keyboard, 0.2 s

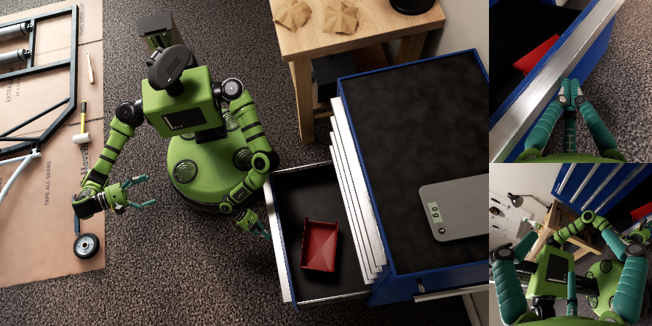R -549 1310 522, 92 16 36, 28 39 -88, 102. L -207 1833 457, 68 54 -51, -49 -19 -85, 2. Camera 2238, -15 90 40, 99 17 0

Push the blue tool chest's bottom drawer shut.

L> d45 w6 q1 x2
